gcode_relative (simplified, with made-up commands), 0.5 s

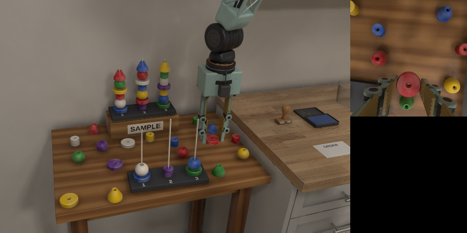R 723 262 106, 1 0 -100, -7 -100 0, 50. Base. Camera -197 729 720, 83 -30 -47, -31 -95 5

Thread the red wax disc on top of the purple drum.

G91 G1 X-14.0 Y62.4 Z101.5 A0.0 B0.0 C0.0 S44.5
